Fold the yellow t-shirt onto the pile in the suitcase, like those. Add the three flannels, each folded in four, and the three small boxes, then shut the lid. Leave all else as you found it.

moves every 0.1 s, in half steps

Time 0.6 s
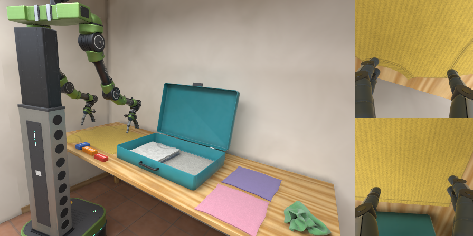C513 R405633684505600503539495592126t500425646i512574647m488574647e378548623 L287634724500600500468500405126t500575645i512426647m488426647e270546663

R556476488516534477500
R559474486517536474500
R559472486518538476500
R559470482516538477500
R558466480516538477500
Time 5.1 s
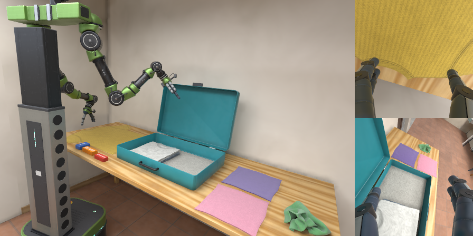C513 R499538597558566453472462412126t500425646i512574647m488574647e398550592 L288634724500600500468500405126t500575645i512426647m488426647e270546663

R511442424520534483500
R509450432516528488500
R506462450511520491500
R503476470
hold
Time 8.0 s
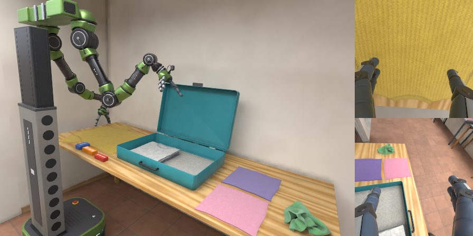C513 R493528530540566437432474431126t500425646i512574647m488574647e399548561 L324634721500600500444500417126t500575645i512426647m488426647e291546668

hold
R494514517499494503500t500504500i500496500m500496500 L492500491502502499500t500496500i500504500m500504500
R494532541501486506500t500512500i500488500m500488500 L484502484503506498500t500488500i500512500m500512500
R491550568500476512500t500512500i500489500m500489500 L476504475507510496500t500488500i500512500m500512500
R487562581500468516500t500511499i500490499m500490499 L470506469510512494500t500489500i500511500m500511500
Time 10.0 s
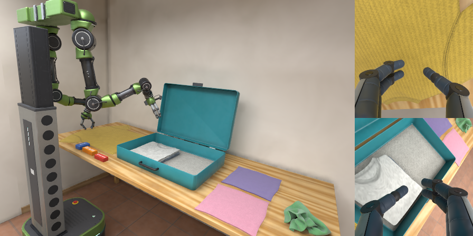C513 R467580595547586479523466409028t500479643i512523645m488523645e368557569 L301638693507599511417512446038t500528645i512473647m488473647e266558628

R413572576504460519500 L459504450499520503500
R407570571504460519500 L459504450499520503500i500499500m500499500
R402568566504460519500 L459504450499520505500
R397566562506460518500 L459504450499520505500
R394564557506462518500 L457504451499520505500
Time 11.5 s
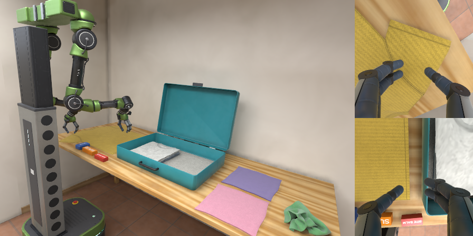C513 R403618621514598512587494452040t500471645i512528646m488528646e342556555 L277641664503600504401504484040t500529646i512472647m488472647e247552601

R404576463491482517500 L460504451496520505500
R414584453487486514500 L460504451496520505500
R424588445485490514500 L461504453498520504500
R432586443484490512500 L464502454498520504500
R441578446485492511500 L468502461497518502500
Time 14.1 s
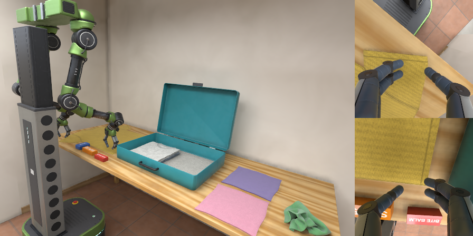C513 R381647607500600501592500462040t500471645i512528646m488528646e338554550 L267647651500600500400500503040t500529646i512472647m488472647e238546593

R499544505 L507544500
R499534503 L502534499
R498528501 L502526499
R500522500 L499522498
R500516500 L500516500
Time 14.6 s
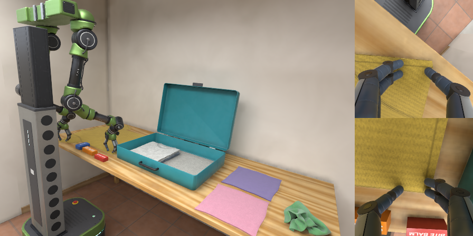C513 R381654608500600501592500462040t500471645i512528646m488528646e341555552 L268654651500600500400500504040t500529646i512472647m488472647e240548597

hold
hold
R500502500i500500501m500500501 L500502500
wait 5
Ri500501500
Rt500499500m500501500
hold
Lt500500499
hold
Rm500501501
hold
Lt500500501
hold
Rt500500501
Lt500501500
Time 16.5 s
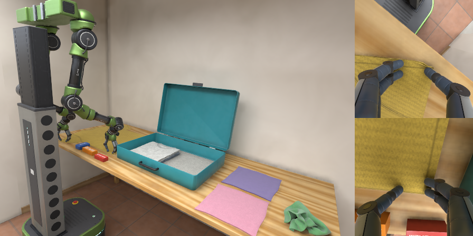C513 R381655608500600501592500462040t500471646i512528646m488528647e342555552 L268655651501600500400501504040t500529645i512472647m488472647e240549597

Ri500501501
hold
hold
hold
Ri500501500
Rt500499499
hold
Lt500501501i500499500
hold
hold
Rt500500501
hold
Lt500501500
Rm500502500
hold
Rt500500499
hold
Rm500501500
Li500499501
hold
hold
Ri500502500
Rt500500501m500501501 Lt500501499
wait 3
Ri500501501
Lt500500501
hold
hold
R500504500t500500499 Li500499500
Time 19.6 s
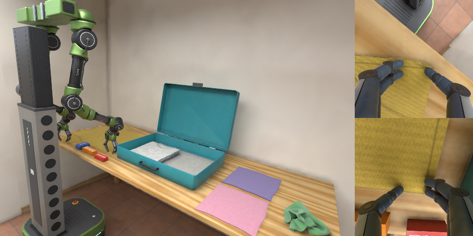C513 R381655608500600501592500462040t500471645i512528647m488528647e342555552 L268655651501600500400501504040t500529646i512472647m488472647e240549597

R500506500t500501499i500499500 L500504500i500501500
R498506501t500506498i500496499m500496499 L502504499t500494499i500505499m500505499
R497506502t500512497i500491498m500491498 L504504500t500487497i500510498m500510498
R494504501t500520494i500484496m500484496 L506504499t500478492i500517495m500517495
R492504502t500526489i500478493m500478493 L506502499t500474489i500522493m500521493
R492502502t500521491i500481494m500481494 L506502499t500482492i500517495m500516495
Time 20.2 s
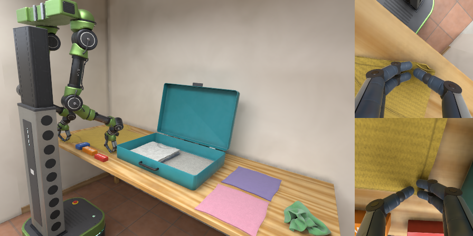C513 R380656609500600501592500462000t500496637i512509641m488509641e342555552 L269656651500600500400500504000t500504637i512492641m488491641e240549598

R492500502t500510497i500489497m500489497 L507500500t500494499i500508499m500508499
R494500501t500482509i500512506m500512506 L507500500t500518509i500487506m500488506
R494500501t500483509i500511506m500511506 L507500500t500516509i500489506m500489506
R494500501t500486507 L506500499i500491504
R494500501t500497503i500503502m500502502 L506500499t500502502i500497502m500498502
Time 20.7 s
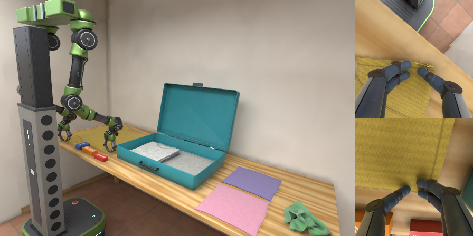C513 R379655609500600501592500462012t500485644i512513645m488514646e342555551 L270655651500600500400500504012t500515644i512487645m488486646e239549600

R494502501t500503500i500498500m500498500 L506502499t500497499i500502500m500502500
R492504502t500511496i500491497m500491497 L508502498t500490496i500507498m500508498
R492504502t500518491i500484494m500484494 L509502499t500483492i500513495m500514495
R492502502t500520489i500483493m500482493 Lt500480490i500516493m500516493
R492500502t500515492i500487494m500486494 L507500500t500483491i500515493m500515493
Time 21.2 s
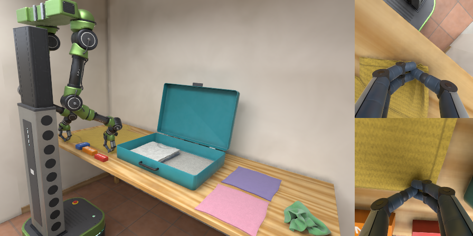C513 R378656610500600501592500462000t500498639i512503642m488503642e342555551 L271656651500600500400500504000t500502639i512496642m488496643e239550601

Rt500514492i500487494m500487494 L506500499t500485492i500514494m500514494
R494500501t500515491i500486493m500486493 L506500499t500485491i500515493m500515493
R495500503t500492506i500504504m500503504 L506500499t500484490i500515492m500515492
Ri500503504m500503504 Lt500483490i500515492m500515492
Rt500494505m500501503 Li500515492
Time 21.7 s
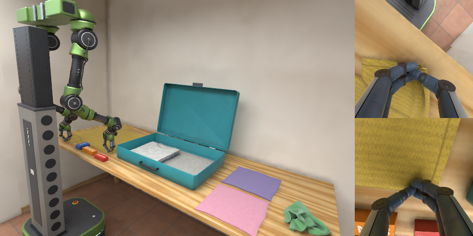C513 R376656610500600501592500462000t500494643i512504645m488504646e342555550 L272656651500600500400500504000t500499638i512499642m488498643e238550603

Rt500499503i500499502m500498501 Lm500515492
Rt500501502i500498502m500497501 Li500515492
Rt500502501i500497501m500496500
Rt500503501i500497500
Rt500503498i500497498m500496498 Lt500484490i500515492m500515492
Rt500515492i500487494m500486493
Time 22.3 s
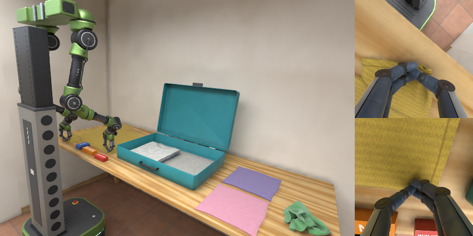C513 R376655610500600501592500462000t500495645i512503647m488502647e342555550 L272656651500600500400500504000t500499639i512499643m488499643e239550603

Rt500525483i500478488m500477487
Rt500529480i500475485m500475484 Li500516492
Rt500527481i500477486m500476485
Rt500523484m500479487 Lm500516491
Ri500482489m500483489 L500500500t500483490i500516491
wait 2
R500492500 L501494502t500483489
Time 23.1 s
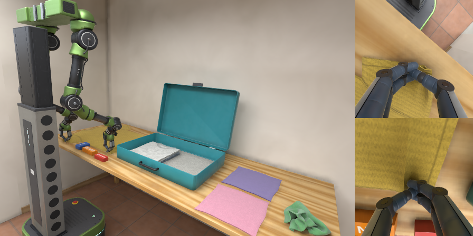C513 R376656610500600501592500462000t500503641i512496644m488494643e342555550 L273656651500600500400500504000t500499639i512500643m488499643e239550603

R500486500 L503486501
R501480502 L501480502
R501478502 L501478502i500516491
R501476502 L501476502
R501478502 L501478502
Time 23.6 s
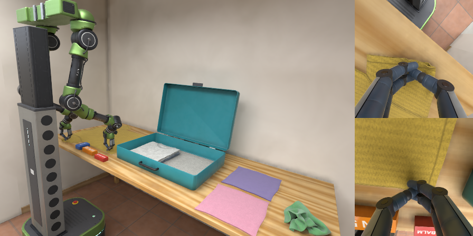C513 R377652611500600501592500462000t500503641i512496643m488494643e341555549 L273652652500600500400500504000t500499639i512500643m488499643e238549602

R501484502t500493504i500507503m500508503 L500484500
Ri500508503m500509503
R500496500i500506502m500508503 L500496500
Rt500499501i500501500m500502501 Lt500485491i500515492m500515492
Rt500500499i500500499m500501500 Lt500491494i500510495m500510495
Rt500497501i500502501m500503501 Lt500496498i500505498m500505498
Rt500495501i500503501m500504501 Lt500502501i500501500m500501500
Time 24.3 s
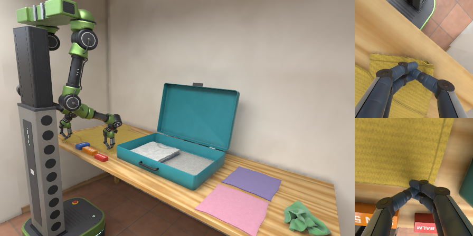C513 R377650611500600501592500462000t500502642i512500645m488498644e341555548 L273650652500600500400500504000t500501640i512498644m488498644e237549601

Rt500494502i500504502m500505502 Lt500507503i500496502m500496502
Rt500494502i500505502m500506503 Lt500508503i500495502m500495502
Rm500506503
Rt500494502
Rm500507503 Lt500499500i500501499m500501499
Rt500493502 Lt500486494i500511495m500511495
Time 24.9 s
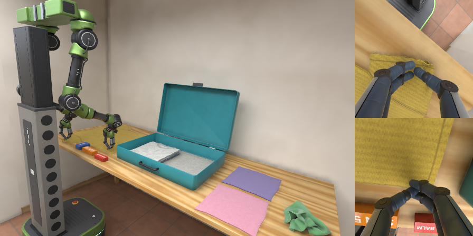C513 R377650611500600501592500462000t500501641i512500645m488498644e341555548 L273650652500600500400500504000t500508643i512494646m488494646e237549601

Ri500506502 Lt500504502i500498501m500499501
Rt500492502i500507503m500509503 Lt500508503i500492502m500493502
Rt500490503i500509504m500511504 L502500499t500507503i500493502m500494502
R500500500500502500500t500482503i500518504m500519504 Lt500506501i500492501m500492501
Ri500516504m500518505 Lt500502500i500498500m500497500
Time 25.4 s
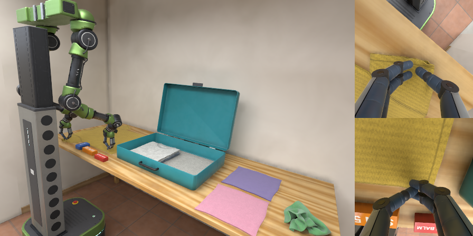C513 R377650611500600501592500462000t500498640i512502645m488499643e341555548 L273650652500600500400500504006t500512645i512489647m488490647e237549601

R501500502499504498500t500479504i500519503m500523505 Lt500505500i500495500m500494500
Rt500492501i500507500m500509501 Lt500501501i500499500m500499500
R501500502500504500500t500493501i500507500m500507500 L503500501t500506501i500494500m500494500
Lt500502500i500498500m500499500
R500500500500504500500t500496501i500505499m500504499 Lt500506500i500493500m500493500
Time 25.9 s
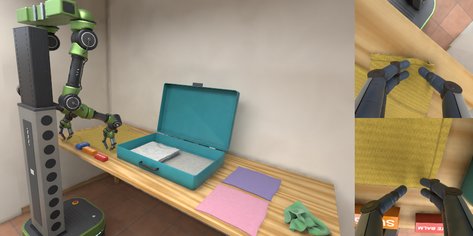C513 R377650611500600500591500460027t500477644i512521648m488521648e341555548 L273650652500600500400500504017t500518646i512484647m488484647e237549602

Ri500503499 Lt500502500i500498500m500498500
R500500500t500497500i500504499m500504499 Lt500506500i500493500m500493500
R501500502500502500500t500498501i500502500m500503500 Lt500502500i500498500m500498500
R501500502500504500500t500496501i500504500m500504500 L502500499t500507500i500493500m500493500
Rt500498501i500502500m500502500 Lt500502500i500499500m500498500
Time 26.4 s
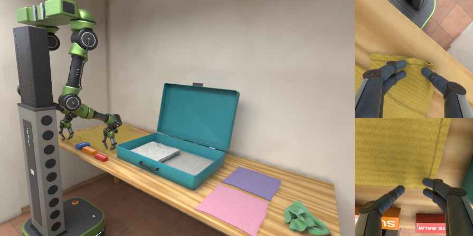C513 R377650611501600500591499458035t500473645i512525647m488525647e341555548 L274650652500600500400500504029t500524646i512477647m488478647e237549602

Rt500496500i500505500m500505500 Lt500507500i500493500m500493500
R500500500500502500500t500499500i500501500m500501500 Lt500502500i500499500m500499500
R500500500500504500500t500495500i500505500m500505500 L502500499t500507500i500493500m500493500
Rt500499500i500500499m500500499 Lt500501500i500498500m500499500
R501498502t500494500i500506500m500506500 Lt500507500i500493500m500493500
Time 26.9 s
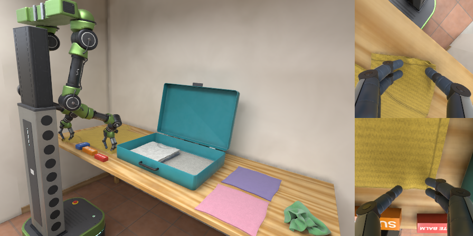C513 R377651611501600500590499456044t500469646i512530647m488530647e341554548 L274650652500600500400500504043t500531646i512471647m488471647e237549602

R501498502499502498500t500499500i500501500m500501500 Lt500501500i500499500m500499500
R501500502499504498500t500494500i500507500m500507500 L501500502t500507500i500493500m500492500
Rt500499500i500501500m500501500 L503500501501500497500t500501500i500499500m500498500
R500500500500504500500t500493500i500507500m500507500 Lt500507500i500492500m500492500
Rt500498500i500501500m500501500 Lt500501500i500498500m500499500
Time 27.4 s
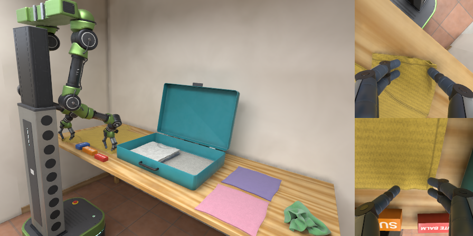C513 R377650612501600500589499454054t500464646i512535647m488535647e341554548 L274650652501600500400501504054t500536646i512465647m488465647e237549602

R500500500500502500500t500493500i500508500m500508500 L500498500500500500500t500507500i500492500m500492500
R501500502500502500500t500499500i500501500m500501500 Lt500501500i500499500m500499500
R501500502500504500500t500493500i500508500m500508500 Lt500508499i500492499m500492499
Rt500499500i500501500m500501500 L503500501t500501499i500499499m500499499
Rt500492500i500508500m500508500 Lt500508500i500492500m500492500
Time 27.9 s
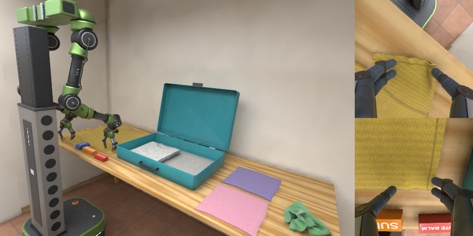C513 R377650612501600500588499452068t500457646i512542647m488542647e341554548 L274650652501600500400501504069t500543645i512458647m488458647e237549602

R500500500500502500500t500499500i500501500m500501500 Lt500501500i500499500m500499500
Rt500496500i500504500m500504500 Lt500504500i500496500m500496500
Rt500499500i500501500 Lt500501500i500499500m500499500
R500504500t500497500i500503500m500503500 L500504500t500503500i500497500m500497500
R500512500 L500512500
R500518500500502500500 L500520500
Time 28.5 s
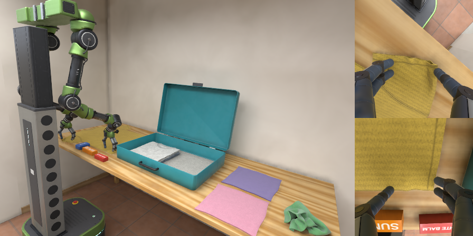C513 R377651612501600500587499452078t500452646i512547647m488547647e341555548 L275651652501600500400501504078t500548645i512453647m488453647e237549602

R500524500 L499524498
R500522500 L502522499i500499500
R500518500 L502518499
R500516500 L500516500
R500514500 L500514500
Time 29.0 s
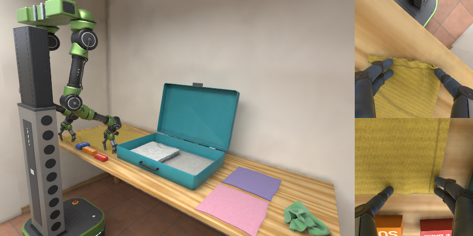C513 R377655612501600499587499451079t500451646i512547647m488547647e342555549 L275655652501600500400501504079t500549645i512452647m488453647e239550604

R500512500
L500508500
Rm500501500 L500508500
Rm500501499
Rt500499500i500501500
Lm500499500
Rm500501500
hold
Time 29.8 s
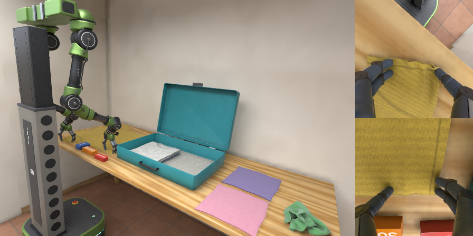C513 R377655612501600500587499451080t500451645i512548646m488548646e342555550 L275655652502600500400502504080t500549645i512452646m488452646e239550604

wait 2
Ri500500501
hold
Lt500500501
Rt500501501i500498501m500499501 Lt500499500i500501500m500501500
Rt500506500i500495500m500495500 Lt500494500i500505500m500505500
R498510501t500512500i500490500m500491500 L502508499t500487499i500510500m500510500
R497510502t500522498i500483499m500484499 L503508501t500477497i500518499m500518499
Rt500532494i500475497m500477497 L503508501t500471495i500524498m500523498
R496510500i500479497m500481497 L502506499t500480496i500520498m500520498
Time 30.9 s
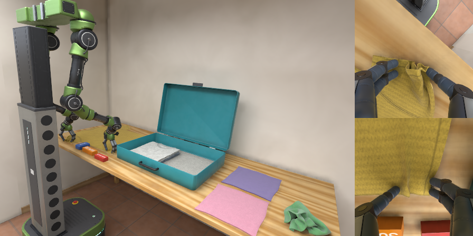C513 R377656613501600500587499451046t500470643i512534645m488532645e342555550 L275656652502600500400502504044t500527643i512466645m488466645e239551604

Rt500514497i500486499m500488498 L501506497t500491499i500512499m500513499
R495504499t500498501i500499501m500500501 Lt500504502i500501501m500503500
R495504499t500489504i500506503m500506502 L499504498t500511504i500494502m500497502
R493504500t500481505i500514504m500514503 L499504498t500518504i500487502m500489502
Rt500488504i500510504m500508502 Lt500510502i500491502m500494502
